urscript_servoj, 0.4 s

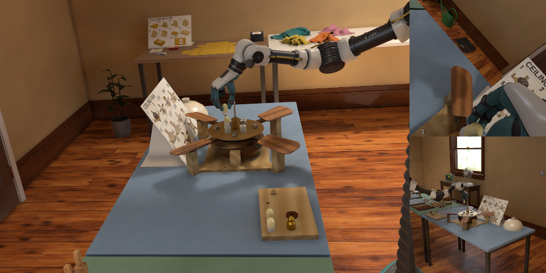R joints 27 57 69 45 -68 10, 475 -670 1007, -1 1 -100, 89 -46 -1, 13, tips 15 31 124, 24 60 125, 6 59 125, -10 43 56, -22 41 51. Torso joints 400. Base. Camera 1442 530 1524, -54 -75 -38, -79 61 -9
servoj([0.4713, 0.9991, 1.2059, 0.7866, -1.1852, 0.1713])
rq_move(220)
set_thumb([0.015, 0.031, 0.124])
set_index([0.024, 0.060, 0.125])
set_middle([0.006, 0.059, 0.125])
set_ring([-0.010, 0.043, 0.056])
set_little([-0.022, 0.041, 0.051])
set_torso([0.400])
set_base([0.000, 0.000, 0.0000])

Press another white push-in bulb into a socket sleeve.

servoj([0.4165, 1.2028, 1.0208, 1.1072, -1.0891, -0.0832])
rq_move(255)
set_thumb([0.016, 0.055, 0.116])
set_index([0.022, 0.049, 0.121])
set_middle([0.005, 0.046, 0.118])
set_ring([-0.010, 0.042, 0.056])
set_little([-0.021, 0.041, 0.052])
